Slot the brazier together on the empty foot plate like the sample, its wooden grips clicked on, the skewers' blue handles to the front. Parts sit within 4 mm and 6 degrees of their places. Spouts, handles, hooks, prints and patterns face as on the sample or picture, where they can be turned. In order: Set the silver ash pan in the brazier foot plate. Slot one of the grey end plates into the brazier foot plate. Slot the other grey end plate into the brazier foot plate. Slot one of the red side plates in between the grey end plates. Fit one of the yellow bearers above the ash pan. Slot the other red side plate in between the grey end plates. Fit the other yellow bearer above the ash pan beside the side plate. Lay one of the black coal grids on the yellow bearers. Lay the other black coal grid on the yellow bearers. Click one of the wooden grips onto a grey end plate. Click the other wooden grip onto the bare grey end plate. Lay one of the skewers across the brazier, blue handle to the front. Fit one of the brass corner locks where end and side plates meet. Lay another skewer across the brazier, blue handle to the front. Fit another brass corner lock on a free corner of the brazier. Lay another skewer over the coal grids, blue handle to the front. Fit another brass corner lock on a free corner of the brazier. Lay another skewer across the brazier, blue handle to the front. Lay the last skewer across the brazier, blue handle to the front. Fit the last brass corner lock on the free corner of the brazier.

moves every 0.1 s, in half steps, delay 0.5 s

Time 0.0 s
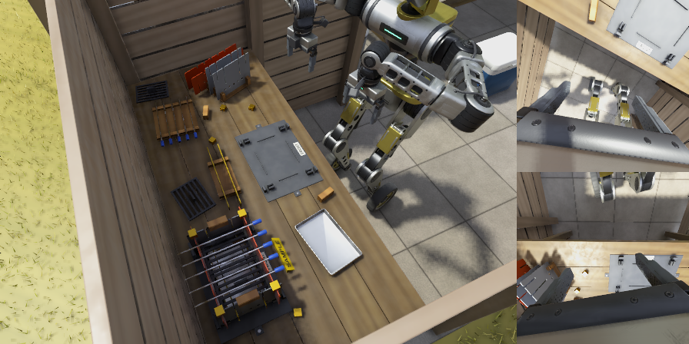C557 R528712511500600500561500420110e513668581 L571707442500600500439500579110e629669403

hold
R500506500 L500506500
R500518500e500518500 L500518500e500518500
R500536500e500536500 L500536500e500536500
R500548500e500546500 L500548500e500546500
R500552500e500548500 L500552500e501548498
R500546500e500544500 L500546500e500544500
R500542500e500542500 L500542500e500542500
R500534500e500538500 L500534500e500538500
R500522500e501530498 L500522500e499528502
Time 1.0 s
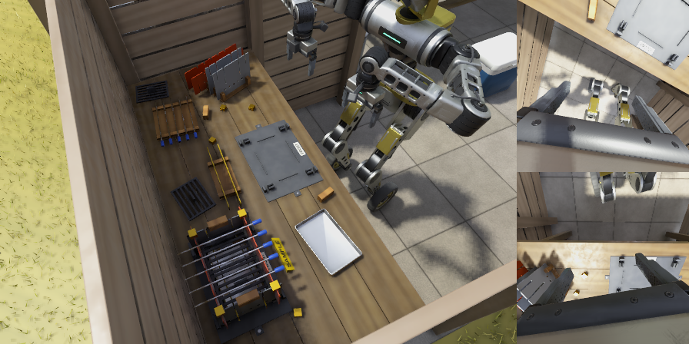C557 R528718511500600500561500420110e513672581 L571713442500600500439500579110e630673403

hold
hold
hold
L500502500
hold
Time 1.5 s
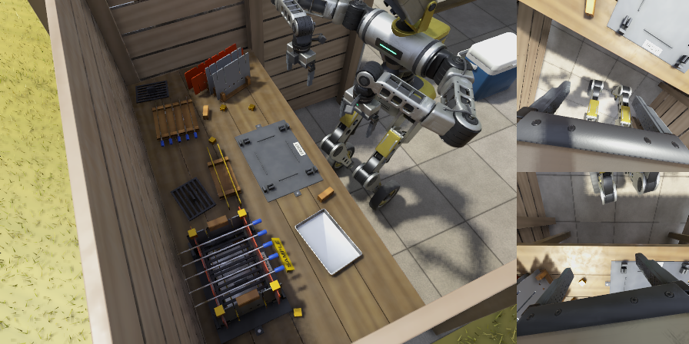C557 R528729511500600500561500420110e513684581 L571724442500600500439500579110e630685403

R493500502500508500500 L499504489500494500500
R483498508500520500500 L496512470500484500500
R474496512500532500460 L493518450500474500460
R472496513500536500460 L490522437500466500460
R471496515500536500460 L488526430500462500460
R470494512500538500460 L488528428500460500460
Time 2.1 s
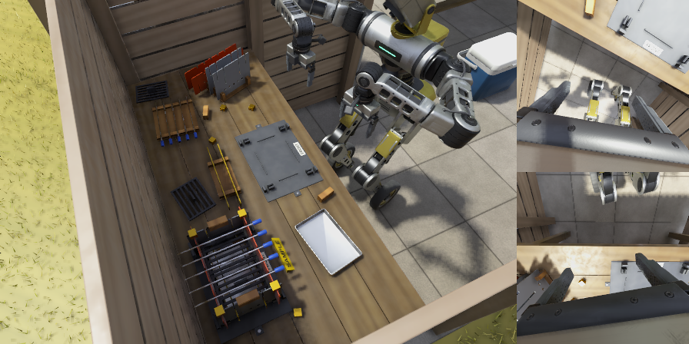C557 R528730511500600500561500420110e513686581 L571725442500600500439500579110e629687403

R470494512500538500460 L488526428500460500460
R470496512500536500488 L488528428500460500486
R469496514500536500500 L488528430498462499500
R469496514500538500500 L488528430498462501500
R472496513500538500500e506492510 L488528430499462502500
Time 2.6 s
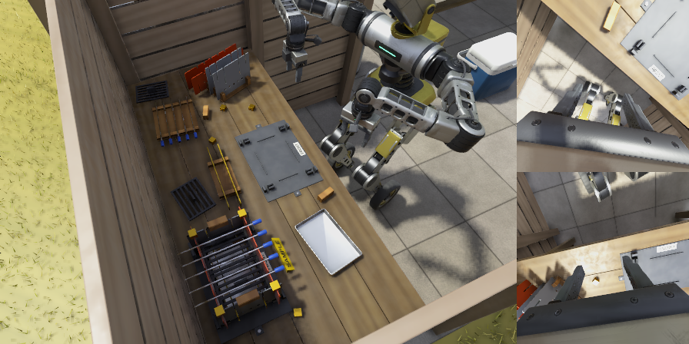C557 R521729514500600500537500407068e514687585 L569729428500600500421500561070e634690401

R470496512500536500500 L488530428500462500500
R470496512500536500500 L488530428500462500500
R469498514500538500500 L488532430498460499500
R472496513502538501500 L488532430498460499500
R472496513502536501500 L488532430499462502500
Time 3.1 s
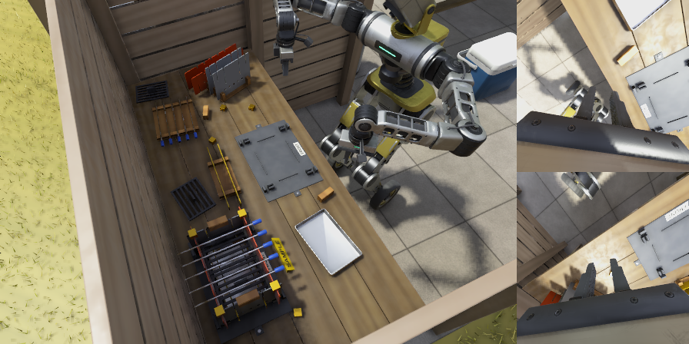C557 R513727518500600500502500400026e515687588 L565737409500600500404500529027e636694401

R470496512499536502500 L490536431499462502500
R469498514499538502500 L488538430500462500500
R469498514500538500500 L488540428498462499500
R470498512500536500500 L486544428498462499500
R472496513500534500500 L489546441499466502500
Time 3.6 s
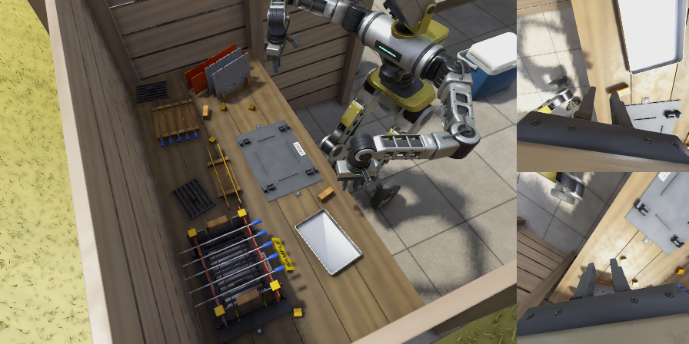C557 R505726521501600500467500406026e517687591 L562745390501600500400501492027e633697401

R474496514500534500500 L492544461499476502500
R481498509500526500500 L496530476498488499500
R491500504 L496514491498496499500
hold
hold
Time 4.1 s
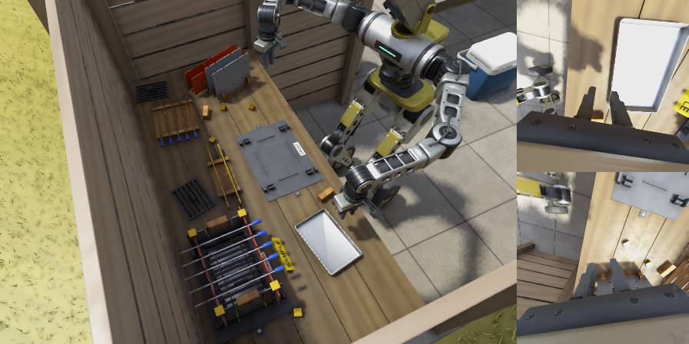C557 R497725525500600500437500423026e517687592 L559756370500600501410501457027e622701405

hold
L501514498
L499528498
L499536498
L500534500
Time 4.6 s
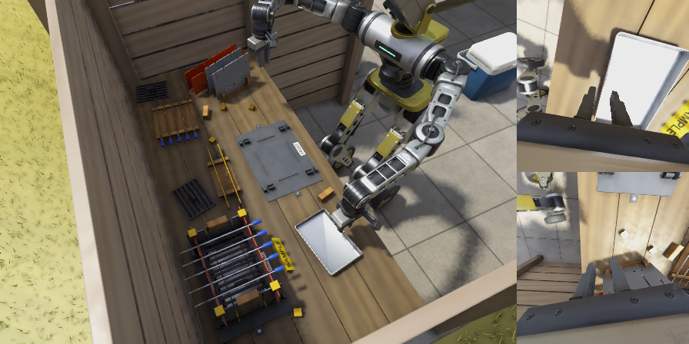C557 R493725527500600500424500435026e517688593 L558763364500600500416500446027e615704409

L500528500
L500520500
hold
hold
L500500500500500500474
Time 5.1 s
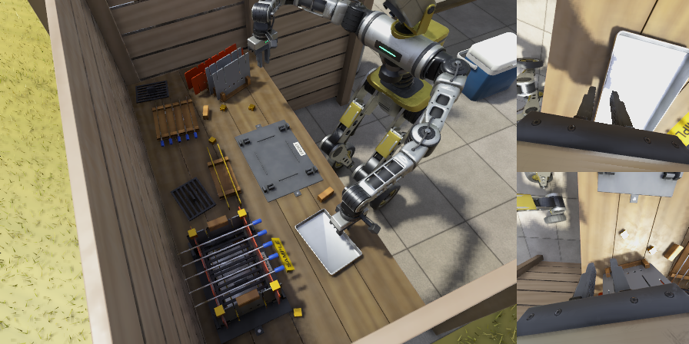C557 R493725527500600500424500435026e517688593 L558769364500600500416500446027e613706410

hold
L500500500
hold
R498500499500502500500 L500496500
R488500505500514500500 L500476500
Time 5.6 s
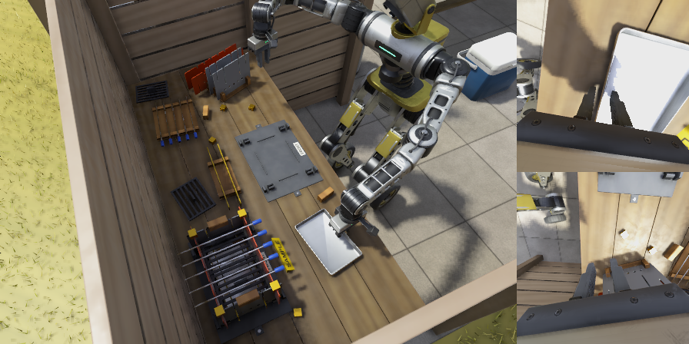C557 R493725527500600500424500435026e517688592 L558772364500600500416500446027e612708411

R478498511500528500500 L497454503
R472498513500536500500 L486436527
R470496512500538500500 L475432555499502502500
R469496514500538500500e502492501 L466446580500504500500
R469496514500538500500 L460466595500506500500
R469496514499538502500 L454482601500506500500
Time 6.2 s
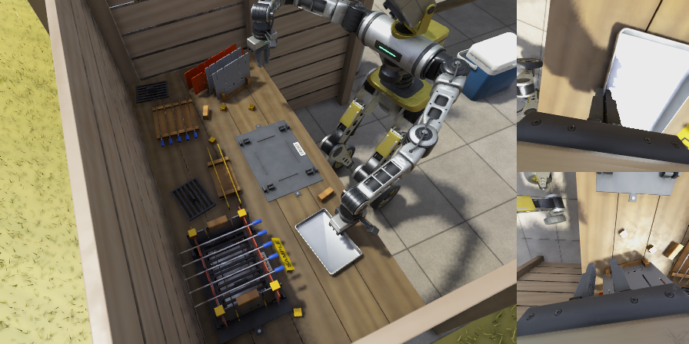C557 R492725527500600500421500438026e517688592 L558770364500600500416501447003e613708410

R470498512499538502500 L454488601499506502500
R469498514500538500500 L453492603501506502500
R470498512500538500500 L453494603502504501500
R470498512500538500500 L453500603500504500500
R469498514500538500500 L453502603500506500500
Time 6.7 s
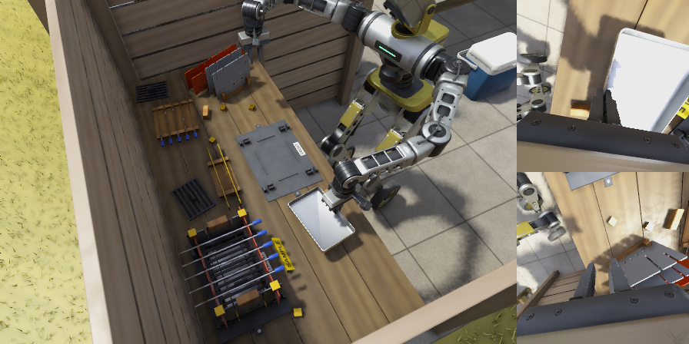C557 R484724531501600500405501469026e517687592 L551756380500600500414500449003e618701407

R469500514500538500500 L454506601499506502500e456494532
R470500512500538500500 L454508601499506502500e455500537
R470500512502538501500 L456510602500506500500e451504545
R469502514502538501500 L456516602502506501500
R469504514500538500500 L455522598501504502500
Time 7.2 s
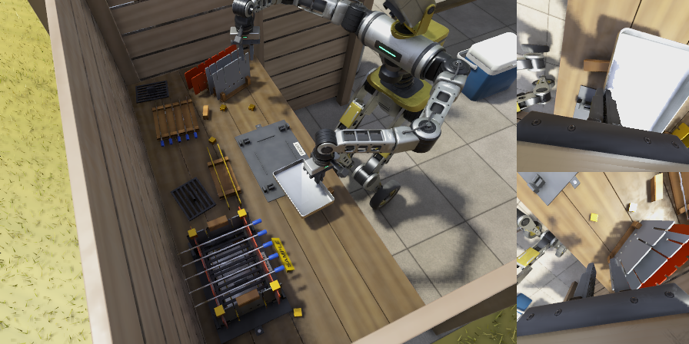C557 R475723534500600500400500505026e517686591 L538755408500600500412500453003e610701411

R470504512499538502500 L458526592499504502500
R470508512499538502500 L469530568499504502500
R470512512500536500500 L483530541
R475518510500532500500 L491518516
R481524507500524500500
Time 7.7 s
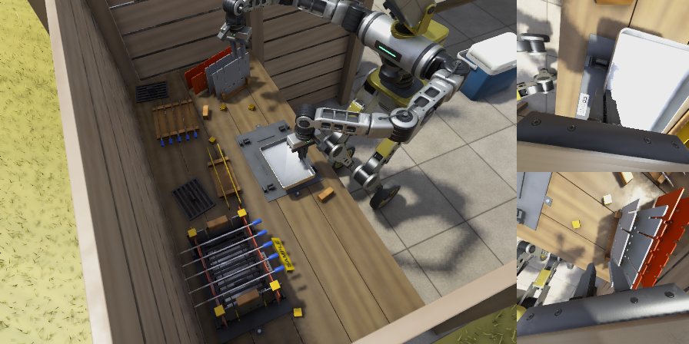C557 R467723538500600500409500540026e516686588 L526758436501600500409500458003e597702423

R490518508500512500500
hold
hold
R502520501499500502500 L501514498
R502542501 L499528498
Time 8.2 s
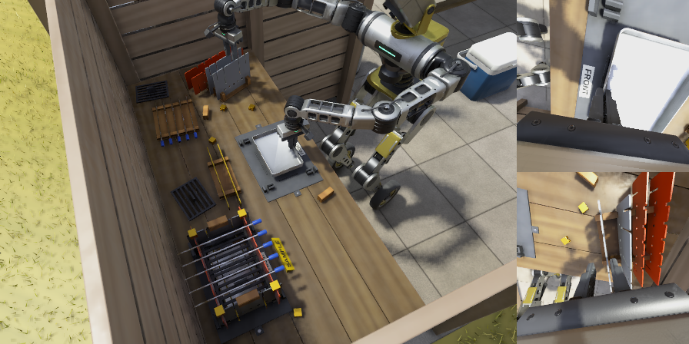C557 R459726541500600500428500569026e514687585 L519765452500600500408500460003e589705433

R500558500 L499530498
R500558500e502512509 L500522500
R502546501 L500512500
R502528501500502500500 L500504500
R500512500
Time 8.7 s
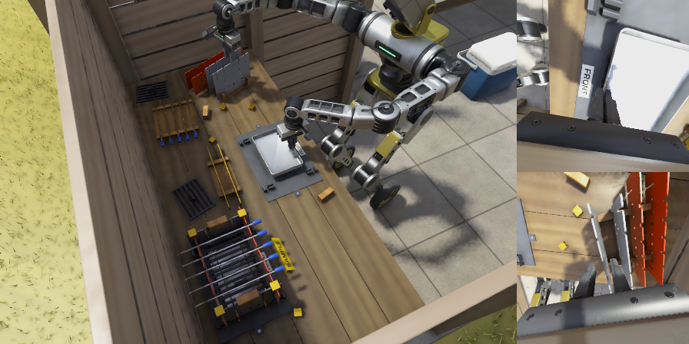C557 R458730542500600500431500573026e514688585 L519766452500600500408500460003e589706433

hold
hold
R500500500500500500474
hold
hold
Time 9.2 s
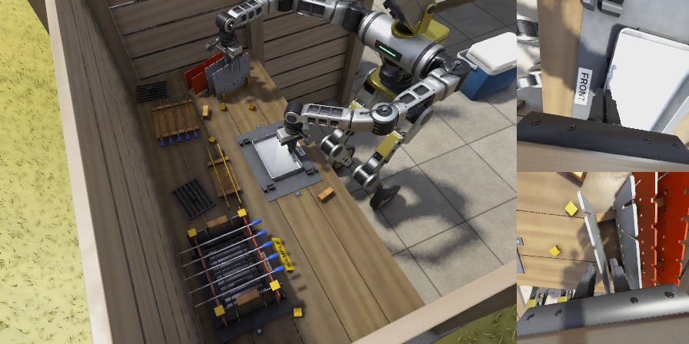C557 R458743542500600500432500573026e514692587 L519771451500600500408500460003e589708434

hold
hold
hold
L500502500500500500524
hold
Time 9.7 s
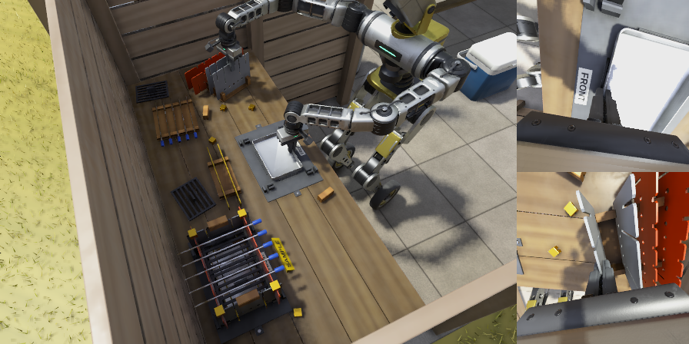C557 R458743542500600500432500573002e514692587 L519771451500600500408500460003e589708434

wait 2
R500490500 L500488500
R500470500 L500468500
R500440500 L511446491
R501414498 L528432474
R509410482501502502500 L546432459500498500497
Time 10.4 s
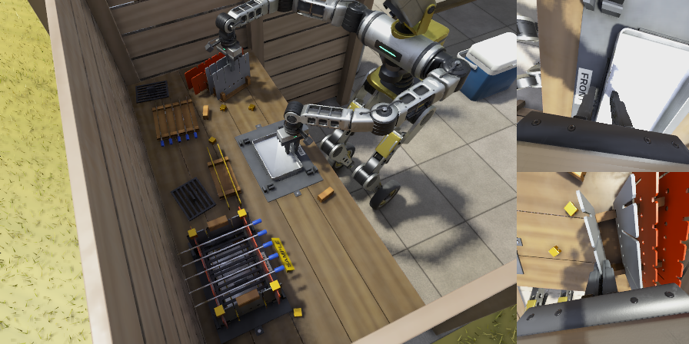C557 R458743542500600500432500573003e514692587 L519771451500600500408500460027e589708434

R523426452499506502500 L562442446501496498500
R536450427500508500500 L571450438501496498500
R544472415500510500500 L574456435500496500500
R546486407500512500500 L576458434500494500500
R547494405500514500500 L576462434
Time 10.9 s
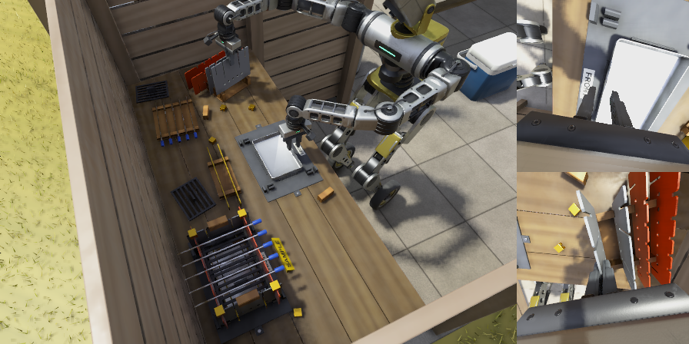C557 R458733543500600500432500573003e514688586 L522761449500600500408500460027e591703430

R548498405500512500500e495486449 L574462433501496498500
R548502407500512500500 L576464434501496498500
R547504409500512500500 L578464434500496500500
R546506407499512502500 L576466434500496500500
R547510409500512500500 L576468434501494498500
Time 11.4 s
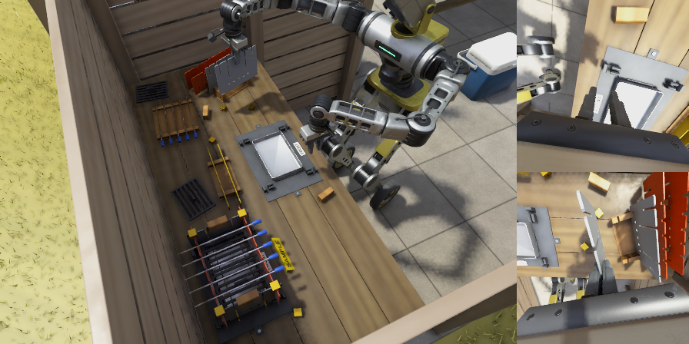C557 R467722524500600500439500579003e513683577 L540747433500600500410499456024e609697412

R545514409498514499500 L576468434
R545520411498512499500 L578468432498496499500
R544526415500510500500 L578470432498494499500
R535530431500510500500 L577472432
R522530458 L577474432501496498500
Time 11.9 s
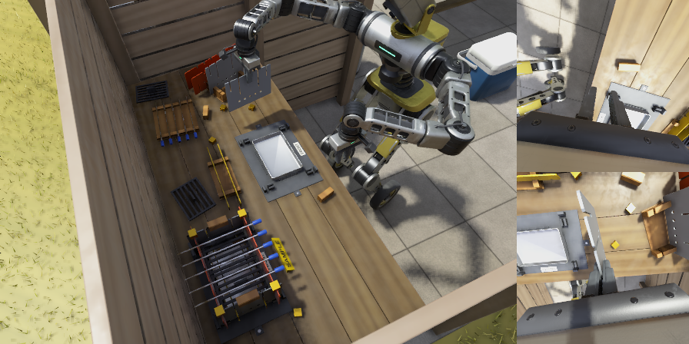C557 R478723501500600501448499585003e512681561 L559738416499600500412499453024e631694402

R509522482500502500500 L578474432501494498500
R504508495 L578476432500494500500
L578482432
L578488432500496500500
L565496443e541498509
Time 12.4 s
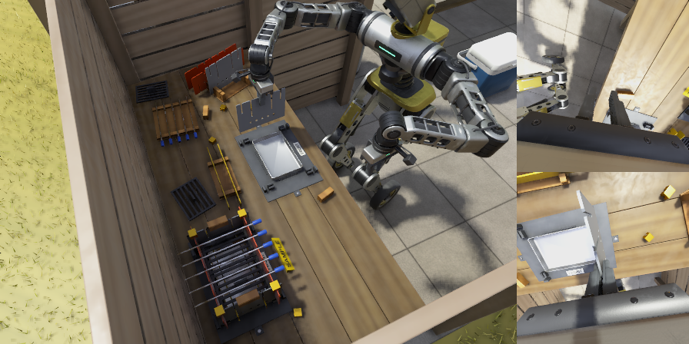C557 R491731475500600500459500591003e514684543 L582729396500600499414499449024e652692399

L546508461498496499500
L527512478
L511508491
hold
hold
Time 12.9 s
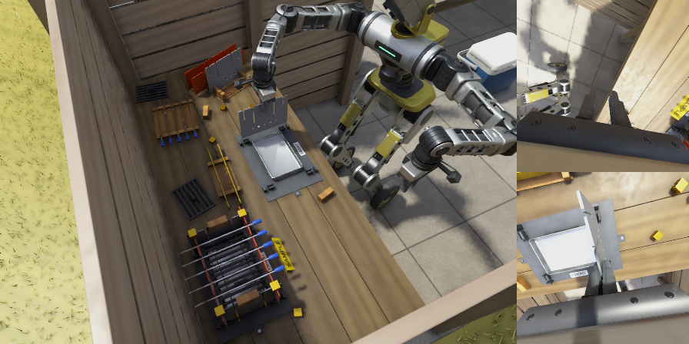C557 R492734472500600500460500591003e514685541 L603724377500600500416500445024e667693401

hold
R501508502
R501522502499502502500
R499528502
R502522501
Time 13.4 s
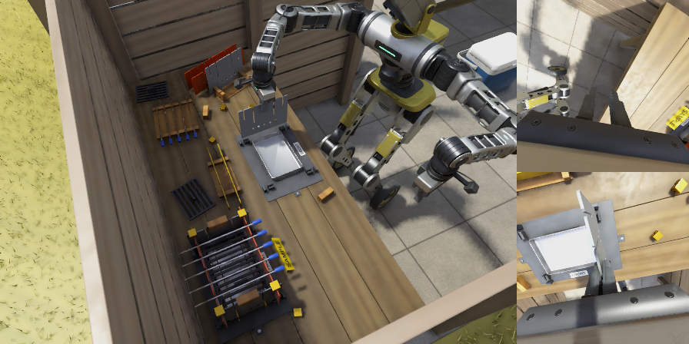C557 R492734472500600500460500591003e514685541 L609725371500600499417500444024e671693402

R502520501
R502518501
R500518500
R500514500
R499506502
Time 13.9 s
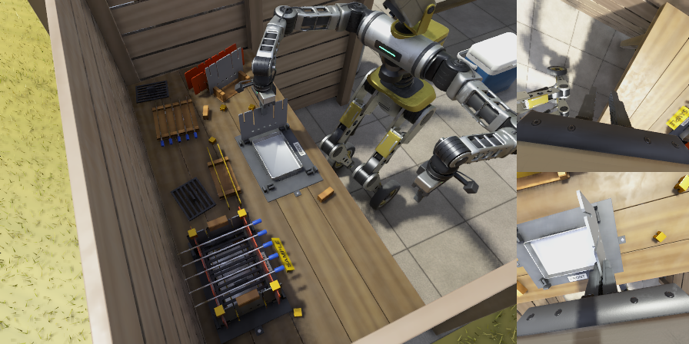C557 R492740473499600500460500592003e513687542 L609725371500600499417500444024e671693402

hold
hold
hold
R502504501500500500523
hold
